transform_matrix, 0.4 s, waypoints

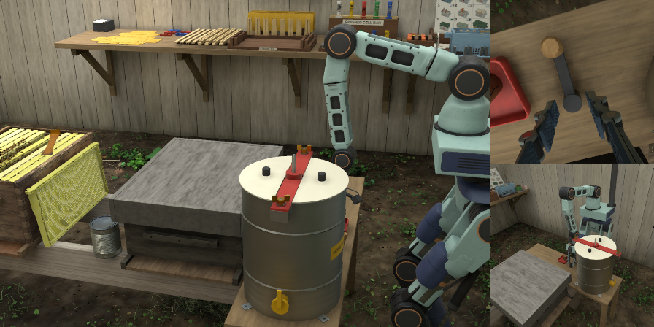R 423 0 51, 25 1 -97, 0 100 1, 44. Base. Camera 232 1605 1000, 24 -88 -40, -97 -25 -2
matrix: -0.969 0.004 0.246 0.423 0.006 1.000 0.006 0.000 -0.246 0.007 -0.969 0.051; gripper: 0.044
base: 0.000 0.000 0.000

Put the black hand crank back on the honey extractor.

matrix: -0.969 0.004 0.249 0.429 0.006 1.000 0.006 0.000 -0.249 0.007 -0.969 0.029
